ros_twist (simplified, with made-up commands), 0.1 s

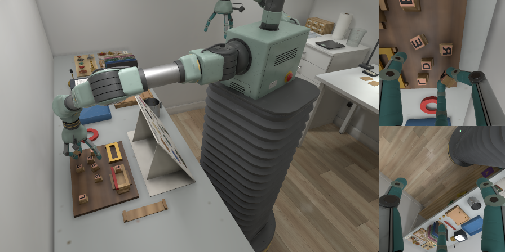R 409 -193 1214, 0 0 -100, 0 100 0, 142, tips 0 -82 147, 71 41 147, -71 41 147. L 385 644 864, 3 3 -100, -19 98 2, 64, tips 0 19 146, 71 -41 147, -16 -10 146. Base. Camera -451 821 1591, 58 -55 -61, -67 -74 4

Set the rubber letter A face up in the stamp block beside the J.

right_twist: {linear: {x: 0.000, y: 0.000, z: 0.000}, angular: {x: 0.00, y: 0.00, z: 0.00}}
right_gripper: {position: 0.142}
right_thumb: {thumb_x: 0.000, thumb_y: 0.000, thumb_z: 0.000}
right_index: {index_x: 0.000, index_y: 0.000, index_z: 0.000}
right_middle: {middle_x: 0.000, middle_y: 0.000, middle_z: 0.000}
left_twist: {linear: {x: -0.039, y: -0.003, z: 0.061}, angular: {x: -0.01, y: 0.01, z: 0.09}}
left_gripper: {position: 0.049}
left_thumb: {thumb_x: 0.000, thumb_y: 0.000, thumb_z: 0.000}
left_index: {index_x: 0.000, index_y: 0.000, index_z: 0.000}
left_middle: {middle_x: 0.000, middle_y: 0.000, middle_z: 0.000}
cmd_vel: {linear: {x: 0.000, y: 0.000}, angular: {z: 0.00}}
